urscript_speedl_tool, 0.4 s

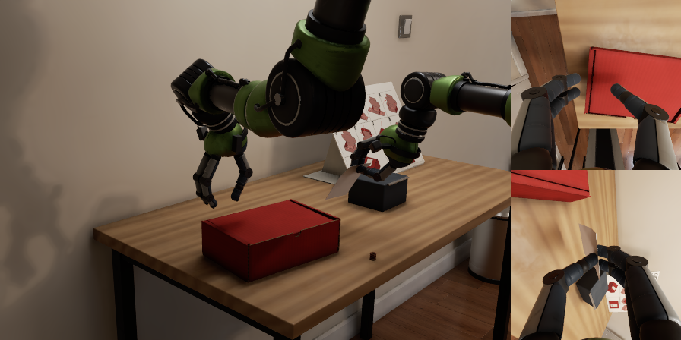R 237 336 1232, -56 57 60, -34 -82 46, 0, tips 0 -4 143, 12 6 146, -12 7 146. L -62 359 1086, -6 100 2, 78 4 62, 44, tips 0 31 145, 12 -30 147, -12 -30 147. Base. Camera 501, 0 27 96, 100 -1 0

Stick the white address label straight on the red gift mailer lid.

speedl(in_tool([0.244, -0.020, 0.029, -0.49, -0.11, -0.03]), a=5) # right
rq_move(255) # right
set_thumb([0.000, 0.000, 0.000]) # right
set_index([0.000, 0.000, 0.000]) # right
set_middle([0.000, 0.000, 0.000]) # right
speedl(in_tool([0.000, 0.000, 0.000, 0.00, 0.00, 0.00]), a=5) # left
rq_move(167) # left
set_thumb([0.000, 0.000, 0.000]) # left
set_index([0.000, 0.000, 0.000]) # left
set_middle([0.000, 0.000, 0.000]) # left
set_base([0.000, 0.000, 0.000])
